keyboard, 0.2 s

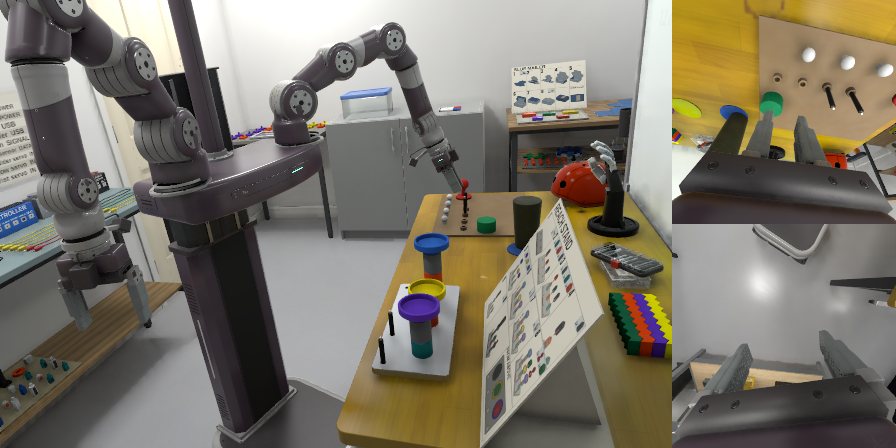R -429 382 661, 0 100 -1, 100 0 1, 94. L 321 476 1387, 37 92 -13, 31 1 95, 32. Base. Camera 1364, -5 37 93, 99 13 0

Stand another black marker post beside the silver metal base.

L> d12 f17 w17
